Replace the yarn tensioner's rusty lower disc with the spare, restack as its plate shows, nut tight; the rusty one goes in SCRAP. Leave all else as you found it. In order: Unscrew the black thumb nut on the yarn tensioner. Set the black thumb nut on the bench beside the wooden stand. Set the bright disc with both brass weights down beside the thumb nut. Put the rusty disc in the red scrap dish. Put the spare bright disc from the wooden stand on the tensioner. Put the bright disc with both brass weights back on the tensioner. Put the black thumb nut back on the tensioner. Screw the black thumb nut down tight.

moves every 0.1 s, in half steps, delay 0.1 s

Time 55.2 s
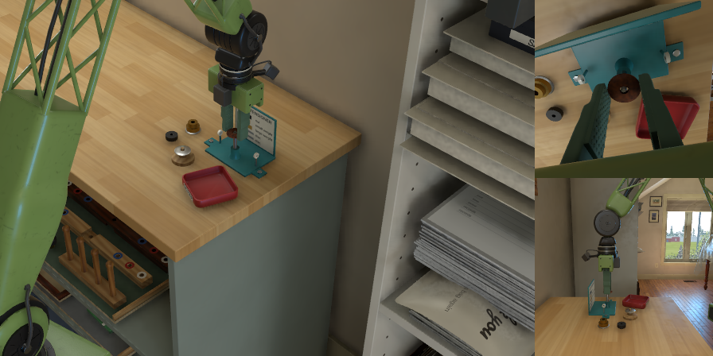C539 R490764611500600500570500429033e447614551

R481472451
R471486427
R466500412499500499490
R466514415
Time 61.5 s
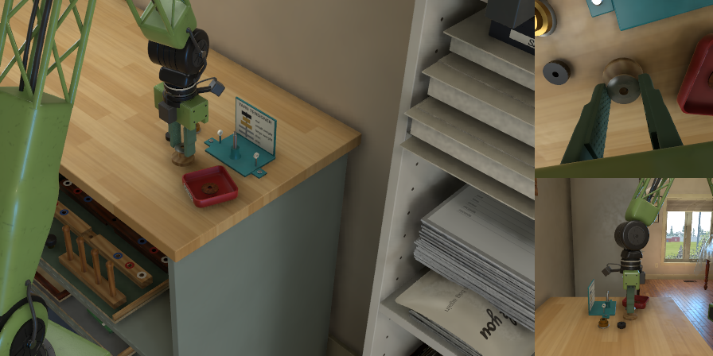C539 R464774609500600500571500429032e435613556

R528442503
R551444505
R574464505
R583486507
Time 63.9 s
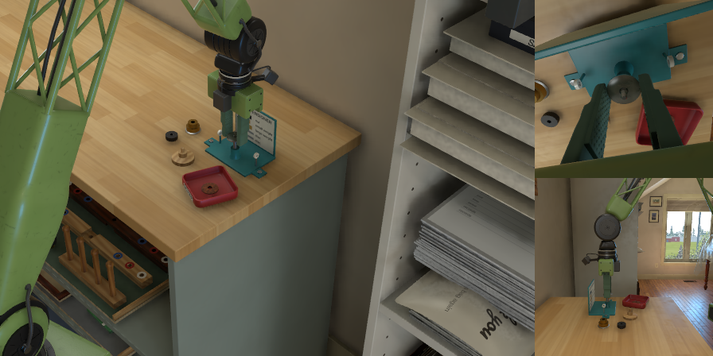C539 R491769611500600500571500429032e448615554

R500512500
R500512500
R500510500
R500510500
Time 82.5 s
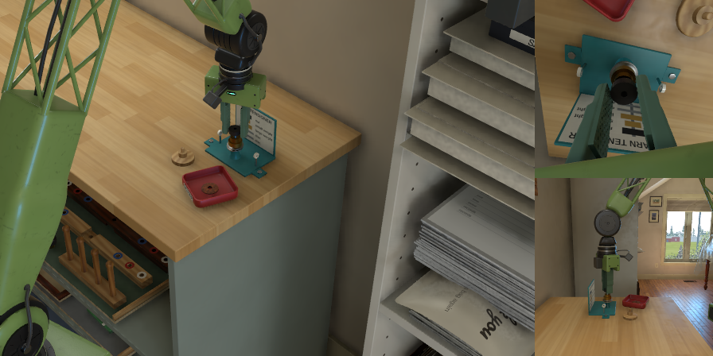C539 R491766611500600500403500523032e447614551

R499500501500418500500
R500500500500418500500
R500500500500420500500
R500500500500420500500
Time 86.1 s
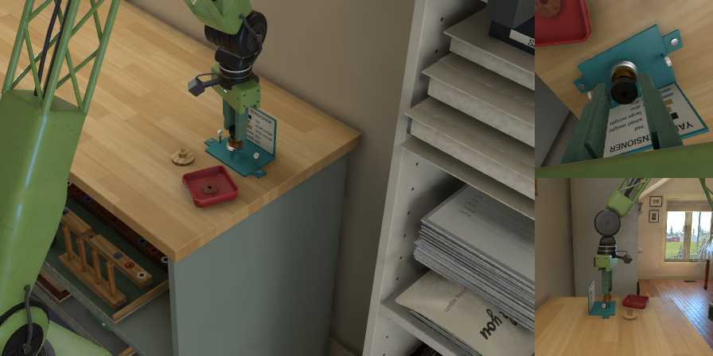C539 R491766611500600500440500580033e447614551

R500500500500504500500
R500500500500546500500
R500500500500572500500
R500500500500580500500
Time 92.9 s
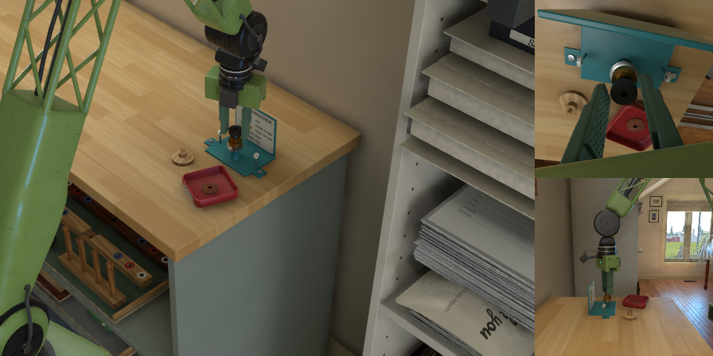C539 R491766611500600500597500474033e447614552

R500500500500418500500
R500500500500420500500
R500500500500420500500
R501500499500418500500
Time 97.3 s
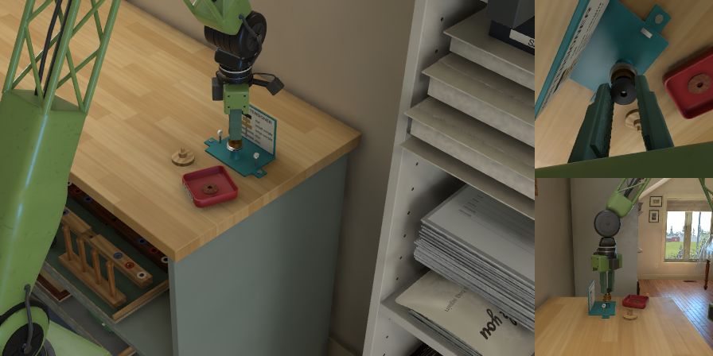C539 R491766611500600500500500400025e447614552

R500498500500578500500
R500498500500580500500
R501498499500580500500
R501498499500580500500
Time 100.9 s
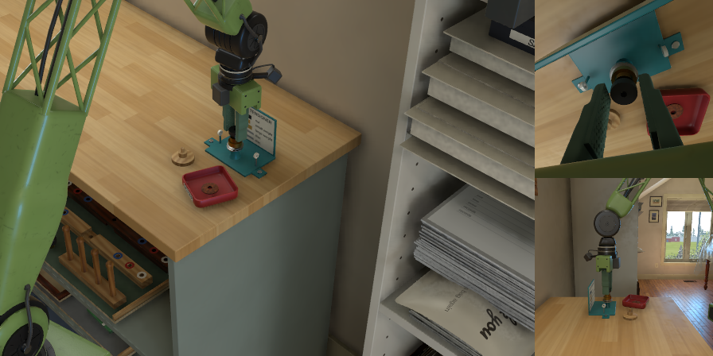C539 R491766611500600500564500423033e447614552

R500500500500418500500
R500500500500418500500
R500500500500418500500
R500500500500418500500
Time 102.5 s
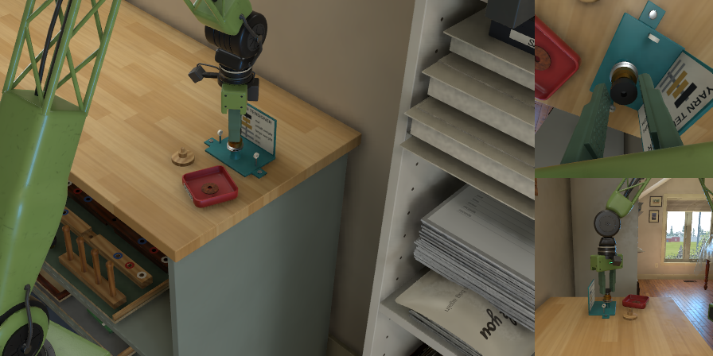C539 R491766611500600500496500600033e447614552

R500500500500418500500
R500500500500418500500
R500500500500436500484
R500500500500464500500
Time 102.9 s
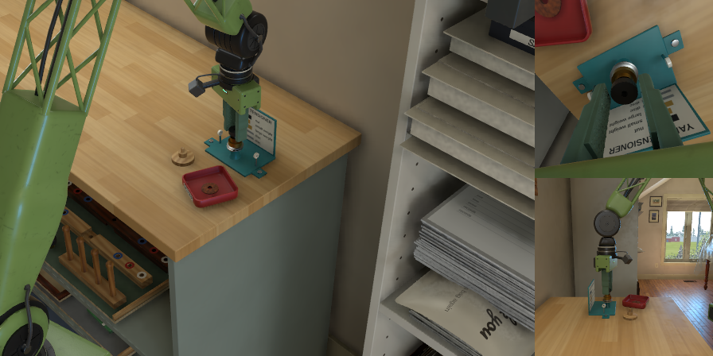C539 R491766611500600500440500580032e447614552

R500500500500504500500
R500500500500546500500
R500500500500572500500
R500500500500580500500
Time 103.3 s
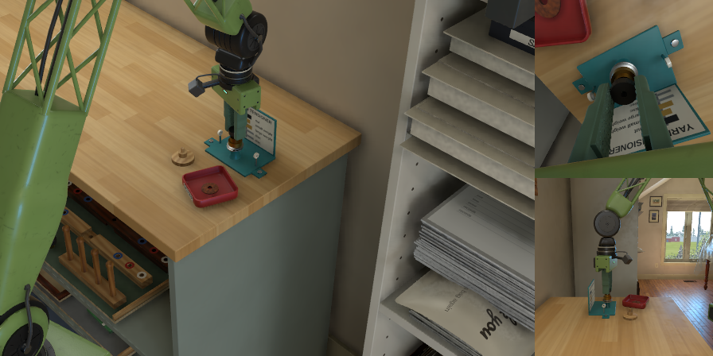C539 R491766611500600500451500587024e447614552

R500500500500580500490
R500500500500580500500
R500500500500580500500
R500500500500580500500
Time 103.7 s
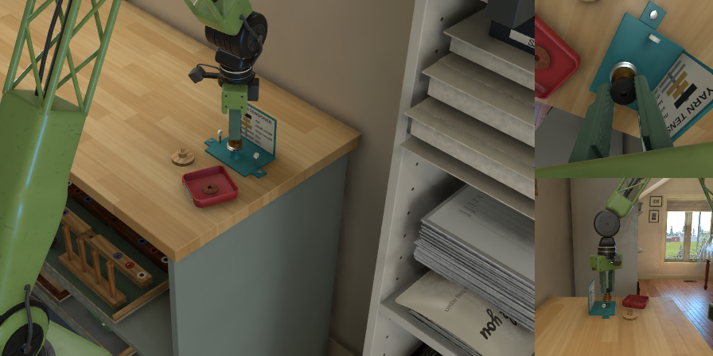C539 R491766611500600500511500599024e447614552

R500500500500580500500
R500500500500578500500
R500500500500578500500
R500500500500580500500
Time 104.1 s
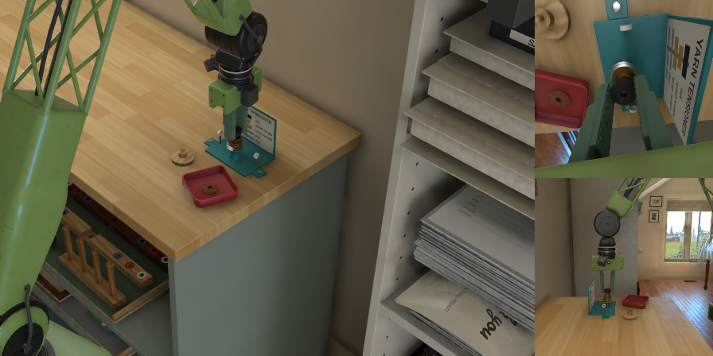C539 R491766611500600500565500576024e447614552

R500500500500580500500
R500500500500580500500
R500500500500580500500
R500500500500580500500
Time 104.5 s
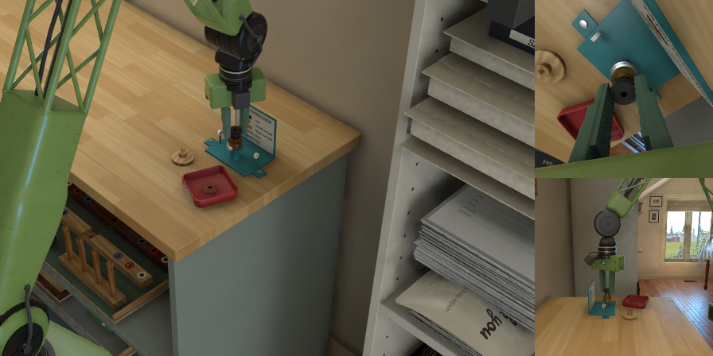C539 R491766611500600500597500525024e447614552

R500500500500580500500
R500500500500580500500
R500500500500578500500
R500500500500578500500
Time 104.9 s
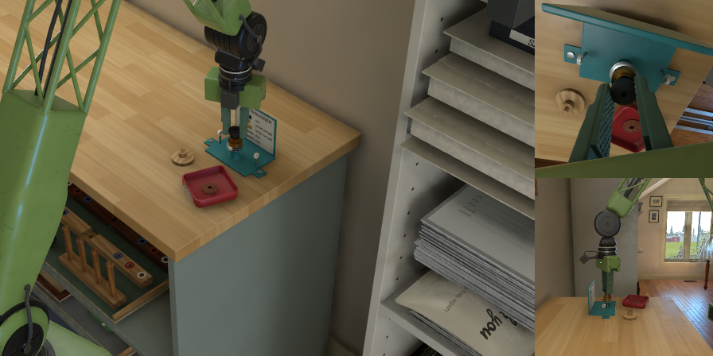C539 R491766611500600500594500465024e447614552

R500500500500580500500
R500500500500580500500
R500500500500580500500
R500500500500580500500
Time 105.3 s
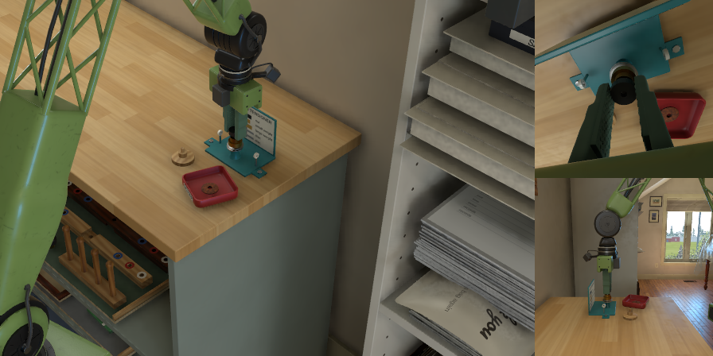C539 R491766611500600500557500418024e447614552

R500500500500580500500
R500500500500580500500
R500500500500580500500
R500500500500578500500
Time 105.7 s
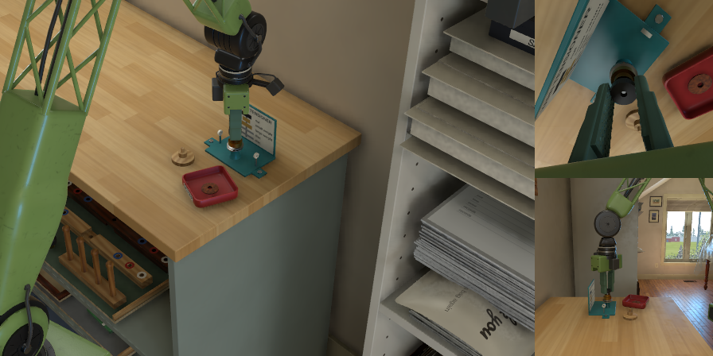C539 R491766611500600500500500400024e447614552

R500500500500578500500
R500500500500580500500
R500500500500580500500
R500500500500580500500
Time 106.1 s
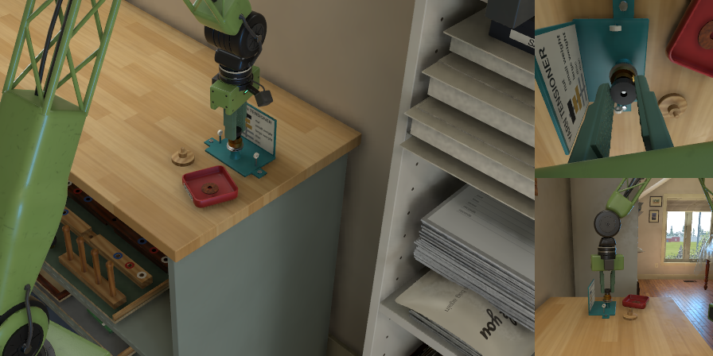C539 R491766611500600500443500418024e447614552

R500500500500580500500
R500500500500580500500
R500500500500580500500
R500500500500580500500
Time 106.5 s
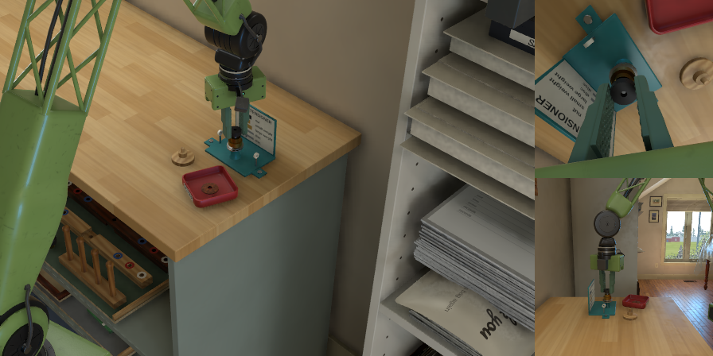C539 R491766611500600500406500465024e447614552

R500500500500578500500
R500500500500578500500
R500500500500580500500
R500500500500562500500
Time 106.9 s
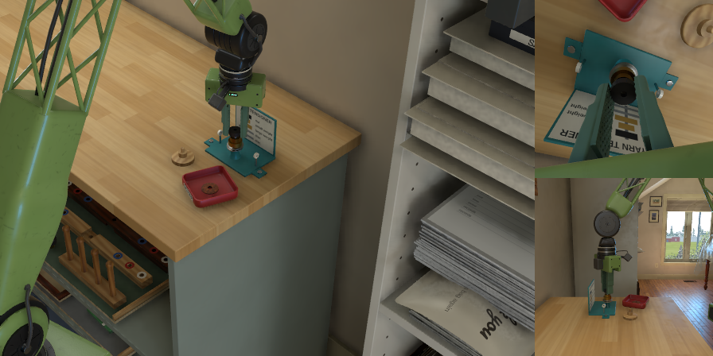C539 R491766611500600500403500525024e447614552

R500500500500530500500
hold
hold
R500500500500494500510
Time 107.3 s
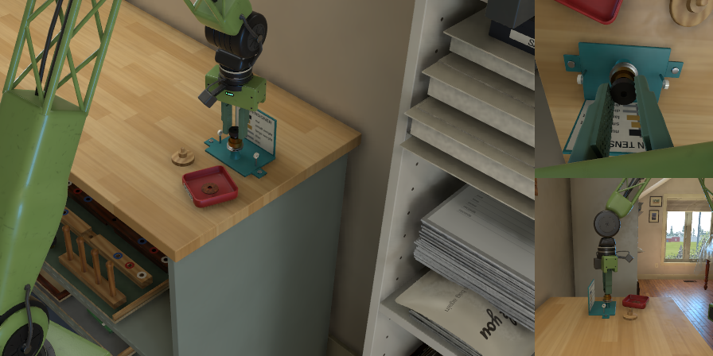C539 R491766611500600500410500544024e447614552

R500500500500486500509
R500500500500460500500
R500500500500432500500
R500500500500420500500
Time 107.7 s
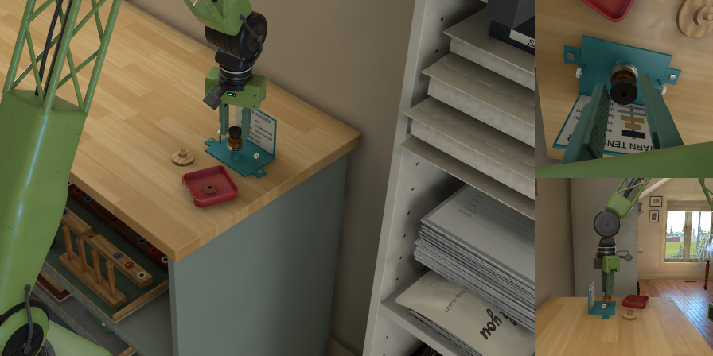C539 R491766611500600500403500523033e447614552

R500500500500418500500
R500500500500418500500
R500500500500418500500
R500500500500418500500
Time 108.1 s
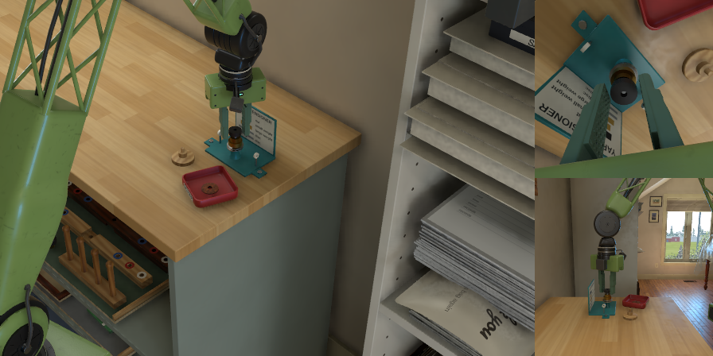C539 R491766611500600500407500462033e447614552

R500498500500418500500
R500498500500418500500
R500500500500418500500
R500502500500420500500
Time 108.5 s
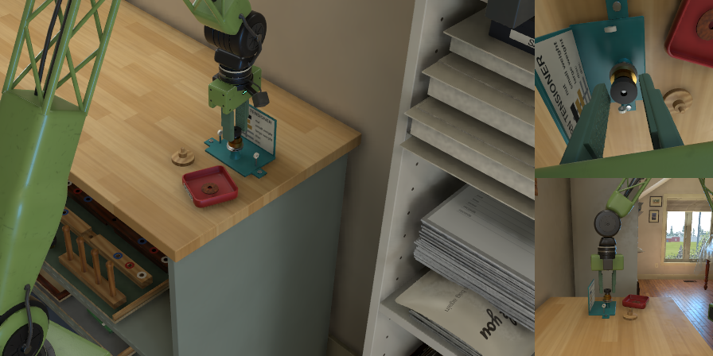C539 R491766611500600500447500415033e447614552

R500500500500420500500
R501500499500418500500
R501500499500418500500
R500500500499418501500
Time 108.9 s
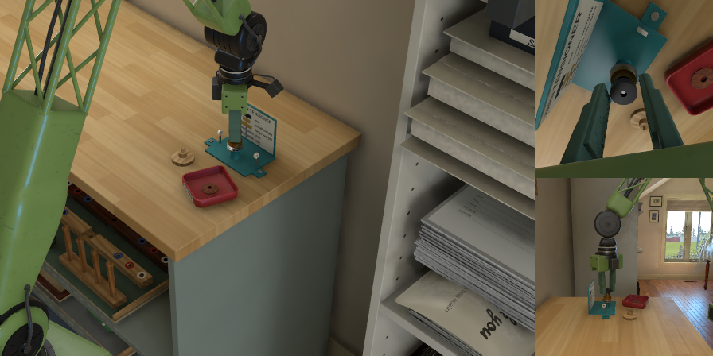C539 R491766611500600500507500400033e447614552

R499500501499418501500
R500500500500418500500
R500500500500418500500
R500500500500418500500
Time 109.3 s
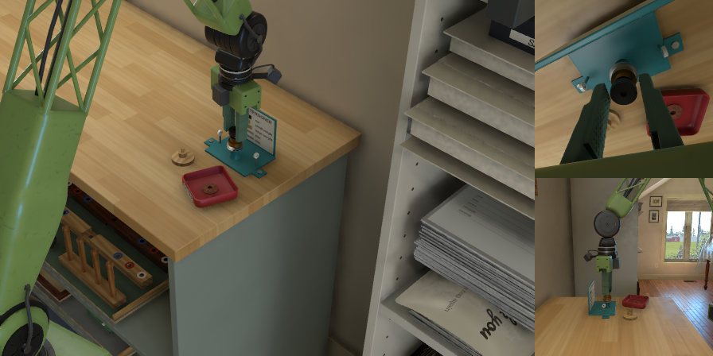C539 R491766611500600500564500423033e447614552

R500500500500418500500
R500500500500420500500
R500500500500420500500
R500500500500418500500
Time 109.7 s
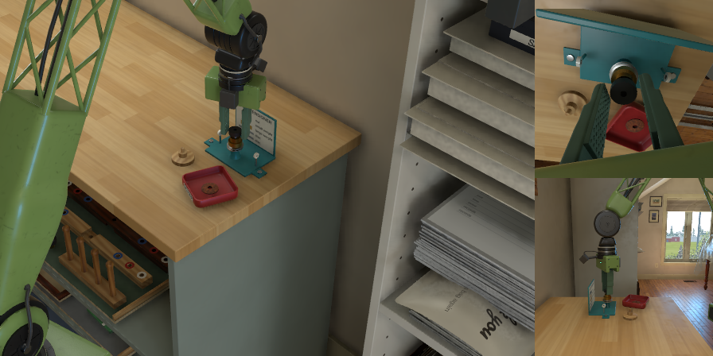C539 R491766612500600500597500474033e447614552

R500498500500418500500
R500502500500418500500
R500502500500418500500
R500500500500418500500
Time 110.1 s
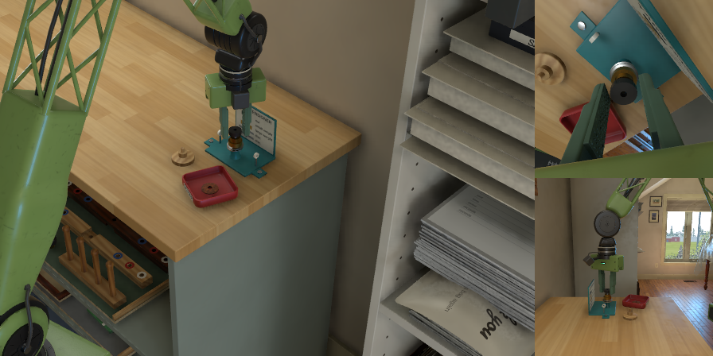C539 R491766611500600500593500536033e447614552

R500500500500418500500
R500498500500418500500
R500500500500418500500
R500500500500418500500
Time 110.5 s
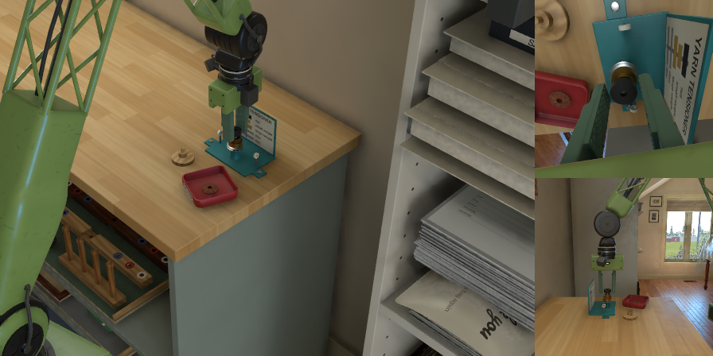C539 R491766611500600500554500584033e447614552

R500500500500420500500
R500500500500420500500
R500500500500418500500
R500500500500418500500
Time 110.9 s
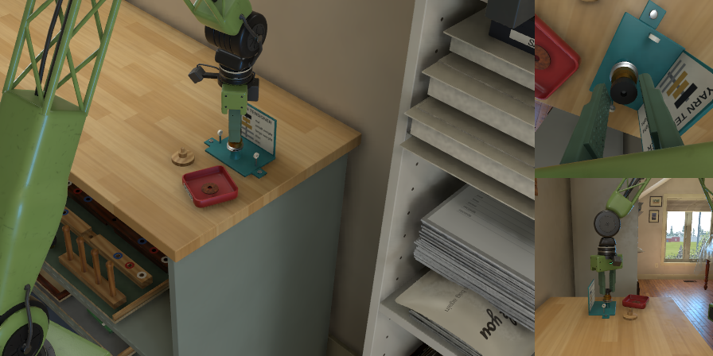C539 R491766611500600500496500600033e447614552

R500500500500418500484
R500500500500436500500
R500500500500466500500
R500500500500510500500
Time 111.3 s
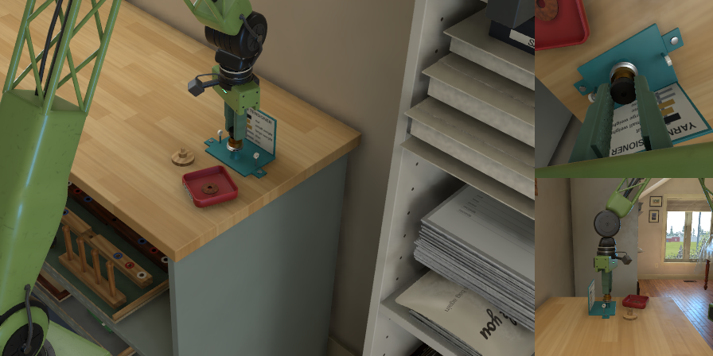C539 R491766611500600500446500584024e447614552

R500500500500552500500
R500500500500574500500
R500500500500578500490
R500500500500578500500
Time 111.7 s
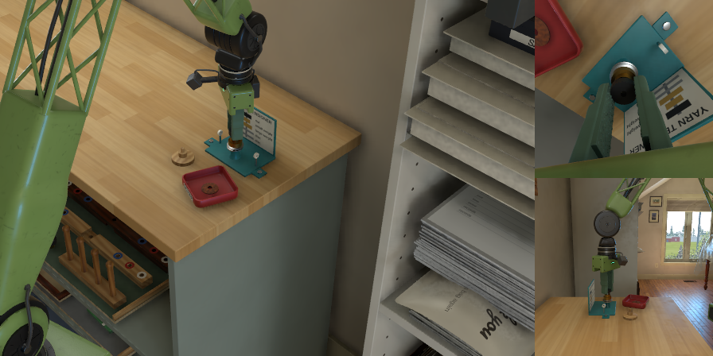C539 R491766611500600500483500598023e447614552

R500500500500580500500
R500500500500580500500
R500500500500580500500
R500500500500580500500
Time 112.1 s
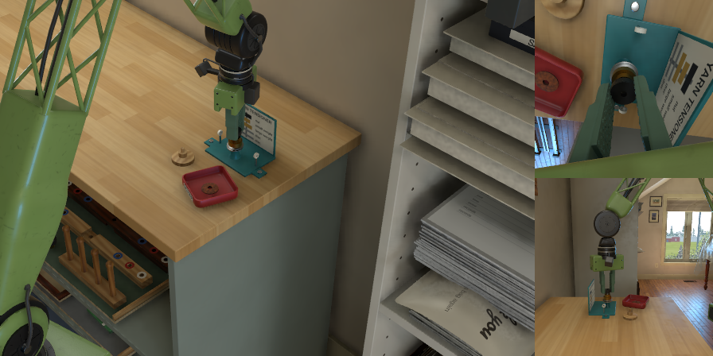C539 R491766611500600500542500591023e447614552

R500500500500580500500
R500500500500578500500
R500500500500578500500
R500500500500580500500
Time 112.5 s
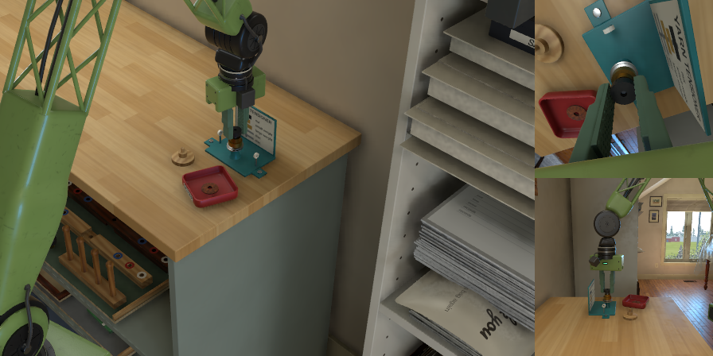C539 R491766611500600500586500551023e447614552

R500500500500580500500
R500500500500580500500
R500500500500580500500
R500500500500580500500
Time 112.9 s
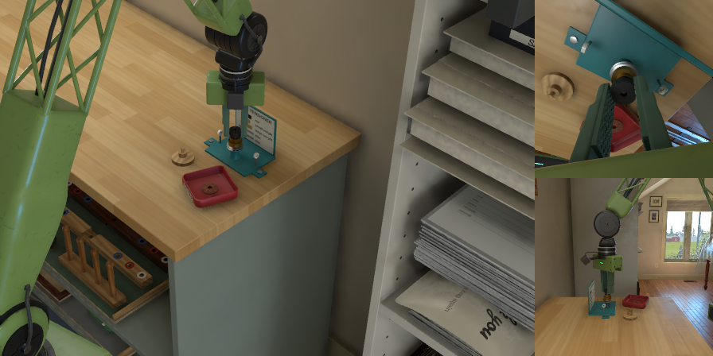C539 R491766611500600500600500493023e447614552

R500500500500578500500
R500500500500578500500
R500500500500580500500
R500500500500580500500
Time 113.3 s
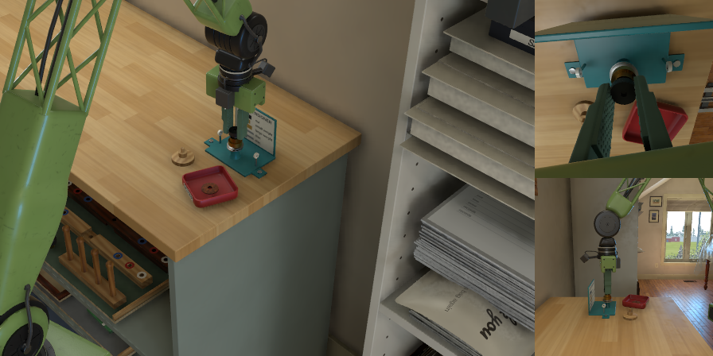C539 R491766611500600500578500437023e447614552

R500500500500580500500
R500500500500580500500
R500500500500578500500
R501500499500578500500
